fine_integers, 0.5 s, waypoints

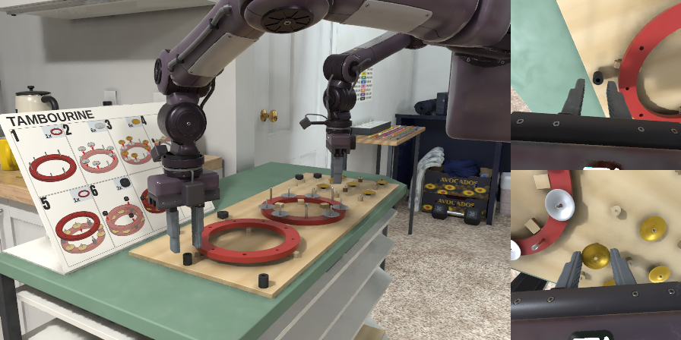R 430 -181 65, 0 0 -100, 50 -87 0, 39. L 492 356 51, 0 0 -100, -42 -91 0, 30. Base. Camera 24 887 334, 51 -83 -22, -85 -52 0
42960,-18131,6481,-30327,-8151,-30,3898,49154,35587,5127,-30670,6786,1,3000,0,0,0

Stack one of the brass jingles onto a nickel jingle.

49638,-10620,8388,-30340,-8157,47,2921,49199,35646,5107,-30670,6781,-2,3000,3,-2,-3
